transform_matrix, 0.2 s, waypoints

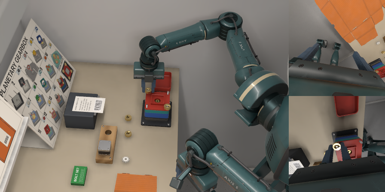R 214 -590 97, -1 0 -100, -84 55 0, 24. L 410 -73 247, 0 0 -100, 0 -100 0, 110. Base. Camera 877 372 1268, -39 -58 -72, -84 54 2
right matrix: -0.547 -0.837 -0.007 0.214 -0.837 0.547 -0.003 -0.590 0.006 0.005 -1.000 0.097; gripper: 0.024
left matrix: 1.000 0.001 0.000 0.410 0.001 -1.000 0.000 -0.073 0.000 0.000 -1.000 0.247; gripper: 0.110
base: 0.000 0.000 0.000

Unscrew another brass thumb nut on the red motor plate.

right matrix: -0.554 -0.833 -0.005 0.214 -0.833 0.554 -0.002 -0.590 0.005 0.003 -1.000 0.097; gripper: 0.013
left matrix: 1.000 0.001 0.000 0.410 0.001 -1.000 0.000 -0.073 0.000 0.000 -1.000 0.246
